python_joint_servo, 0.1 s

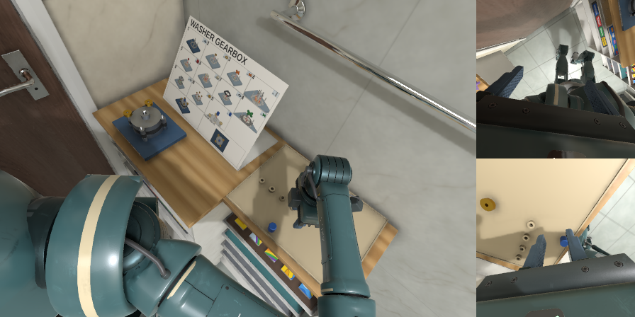R joints 100 125 -101 118 -96 90 -91, 187 -545 87, 1 1 -100, -100 9 0, 37. L joints 167 54 -110 109 -33 115 -119, 241 243 453, 0 0 -100, 0 -100 0, 110. Torso joints 371. Base. Camera -56 -344 679, 57 -7 -82, -2 -100 8
right.servo_j([1.740, 2.188, -1.755, 2.068, -1.670, 1.572, -1.591])
right.gripper.move(0.037)
left.servo_j([2.906, 0.941, -1.925, 1.908, -0.574, 2.014, -2.078])
left.gripper.move(0.110)
torso.move(0.371)
base.move(0.000, 0.000, 0.000)

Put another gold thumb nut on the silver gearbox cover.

right.servo_j([1.732, 2.251, -1.749, 1.945, -1.682, 1.556, -1.924])
left.servo_j([2.906, 0.941, -1.925, 1.911, -0.575, 2.013, -2.077])
torso.move(0.372)
